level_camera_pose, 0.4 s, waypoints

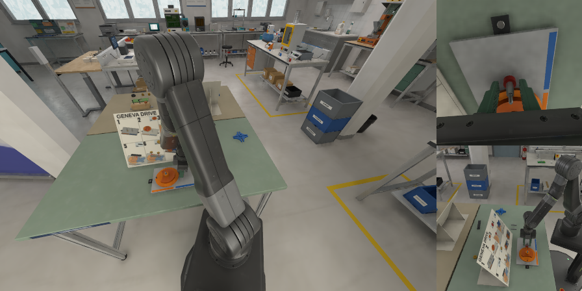R -193 638 449, -22 97 -6, 16 -2 -99, 33. Base. Camera 675, 0 70 71, 100 0 0
R452660362478597494516498401033 B500500500

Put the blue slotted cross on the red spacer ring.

R456644365496600499515500401044
